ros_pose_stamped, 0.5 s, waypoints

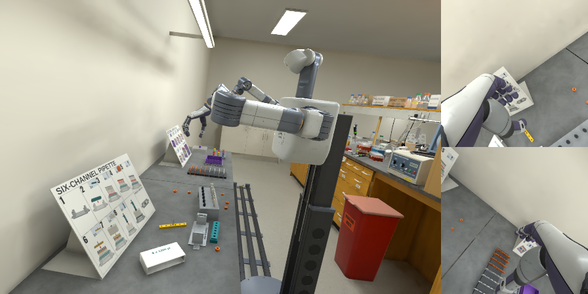R 376 -409 462, 0 0 -100, 100 0 0, 96, tips 15 -12 123, 21 106 124, 4 106 125, -13 107 122, -28 104 102. L 518 -17 379, 0 0 -100, -100 3 0, 42, tips 15 -19 124, 21 -76 126, 4 -76 125, -12 -75 122, -28 -79 109. Base. Camera 434 1026 565, -4 -98 -22, -99 2 12
right_pose: {position: {x: 0.3761, y: -0.4091, z: 0.4618}, orientation: {x: -0.707, y: -0.707, z: -0.001, w: 0.000}}
right_gripper: {position: 0.0960}
right_thumb: {thumb_x: 0.0149, thumb_y: -0.0120, thumb_z: 0.1231}
right_index: {index_x: 0.0211, index_y: 0.1056, index_z: 0.1242}
right_middle: {middle_x: 0.0039, middle_y: 0.1063, middle_z: 0.1253}
right_ring: {ring_x: -0.0126, ring_y: 0.1067, ring_z: 0.1216}
right_little: {little_x: -0.0282, little_y: 0.1044, little_z: 0.1022}
left_pose: {position: {x: 0.5181, y: -0.0167, z: 0.3793}, orientation: {x: -0.698, y: 0.716, z: -0.001, w: 0.001}}
left_gripper: {position: 0.0422}
left_thumb: {thumb_x: 0.0152, thumb_y: -0.0187, thumb_z: 0.1244}
left_index: {index_x: 0.0210, index_y: -0.0758, index_z: 0.1256}
left_middle: {middle_x: 0.0041, middle_y: -0.0762, middle_z: 0.1254}
left_ring: {ring_x: -0.0125, ring_y: -0.0753, ring_z: 0.1217}
left_little: {little_x: -0.0278, little_y: -0.0787, little_z: 0.1095}
base: {forward: 0.0000, left: 0.0000, turn_left: 0.000}

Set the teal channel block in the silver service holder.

right_pose: {position: {x: 0.3759, y: -0.4089, z: 0.4621}, orientation: {x: -0.707, y: -0.707, z: 0.000, w: 0.000}}
left_pose: {position: {x: 0.4458, y: 0.0758, z: 0.2224}, orientation: {x: -0.685, y: 0.728, z: -0.002, w: -0.001}}
left_gripper: {position: 0.0365}
left_thumb: {thumb_x: 0.0146, thumb_y: -0.0208, thumb_z: 0.1247}
left_index: {index_x: 0.0210, index_y: -0.0727, index_z: 0.1254}
left_middle: {middle_x: 0.0041, middle_y: -0.0729, middle_z: 0.1257}
left_ring: {ring_x: -0.0125, ring_y: -0.0737, ring_z: 0.1217}
left_little: {little_x: -0.0276, little_y: -0.0749, little_z: 0.1094}
